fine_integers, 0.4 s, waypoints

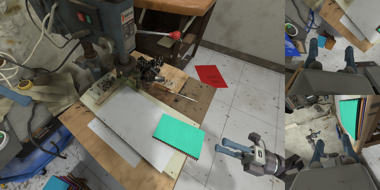R 322 -264 705, 46 88 -10, -5 -9 -100, 46. L 413 291 890, 14 -4 -99, -30 -96 0, 72. Base. Head -3 54. Camera 233 -4 1127, 58 -3 -81, -5 -100 0
32191,-26440,70465,-16336,4065,-3653,4601,41267,29085,89035,30766,-4656,2342,7165,0,0,0,-506,9504

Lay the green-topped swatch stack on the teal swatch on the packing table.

32668,-25870,64317,-16336,4108,-3587,4601,41273,29072,89009,30762,-4663,2342,7165,2,-2,0,-501,9505
